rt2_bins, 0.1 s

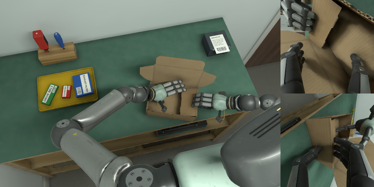R 426 -129 884, 38 74 -55, 21 51 83, 31, tips 0 -24 145, 23 25 147, 0 24 147, -23 24 147. L 498 -16 897, 13 -76 -63, -10 62 -77, 126, tips 0 75 144, 23 -73 147, 0 -73 147, -23 -73 147. Base. Camera 48 245 2004, 40 -9 -91, -22 -98 0

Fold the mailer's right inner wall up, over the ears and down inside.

0 128 128 128 128 128 128 224 128 128 128 128 128 128 128 127 128 128 128 128 128 128 128 128 128 128 0 128 128 128 128 128 128 128 128 128 128 128 128 128 128 128
